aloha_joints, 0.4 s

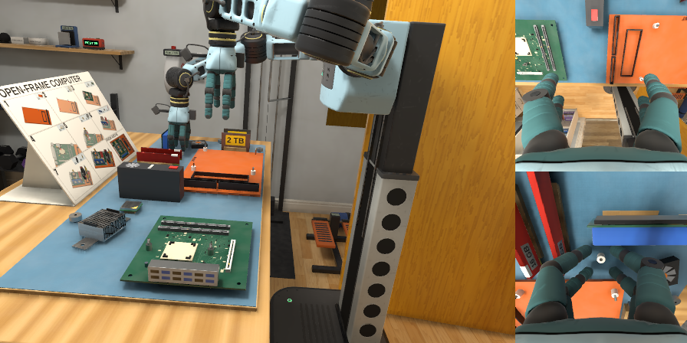R joints 89 11 -114 58 -78 68 -45, 574 -84 43, 2 -1 -100, 0 -100 1, 23, tips 19 -20 131, 19 20 131, -19 20 131, -19 -20 131. L joints 105 68 -91 122 102 -98 145, 395 250 243, 0 0 -100, 0 -100 0, 112, tips 19 66 131, 19 -66 131, -19 -66 131, -19 66 131. Torso joints 745. Base. Camera 294 1067 396, 1 -94 -35, -100 -3 6
[1.829, 1.181, -1.583, 2.128, 1.776, -1.710, 2.531, 1.00, 0.019, 0.066, 0.131, 0.019, -0.066, 0.131, -0.019, -0.066, 0.131, -0.019, 0.066, 0.131, 1.559, 0.200, -1.995, 1.018, -1.367, 1.193, -0.784, 0.21, 0.019, -0.020, 0.131, 0.019, 0.020, 0.131, -0.019, 0.020, 0.131, -0.019, -0.020, 0.131, 0.745, 0.000, 0.000, 0.000]

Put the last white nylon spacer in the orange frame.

[1.829, 1.181, -1.583, 2.126, 1.775, -1.710, 2.531, 1.00, 0.019, 0.066, 0.131, 0.019, -0.066, 0.131, -0.019, -0.066, 0.131, -0.019, 0.066, 0.131, 1.592, 0.272, -2.002, 1.181, -1.379, 1.183, -0.704, 0.21, 0.019, -0.020, 0.132, 0.019, 0.020, 0.131, -0.019, 0.020, 0.131, -0.019, -0.020, 0.131, 0.745, 0.000, 0.000, 0.000]
